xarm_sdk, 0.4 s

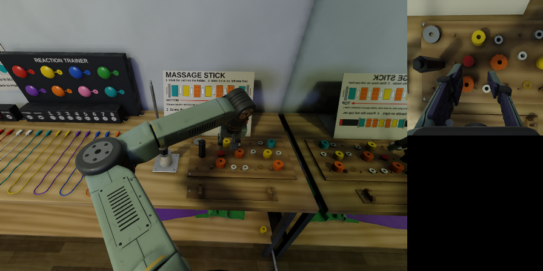R 785 31 101, 33 9 -94, 17 -98 -3, 44. Base. Head 11 42. Camera 238 17 624, 73 15 -67, 20 -98 0
arm.set_servo_cartesian([785.1, 31.2, 101.1, -178.0, -19.6, 9.1])
arm.set_gripper_position(310)
base.move(0.0, 0.0, 0.0)
head.move(11.5, 41.7)

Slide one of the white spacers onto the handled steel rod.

arm.set_servo_cartesian([844.5, -62.4, 72.9, -177.8, -15.3, 2.1])
base.move(-0.1, 0.0, 0.0)
head.move(11.4, 41.7)
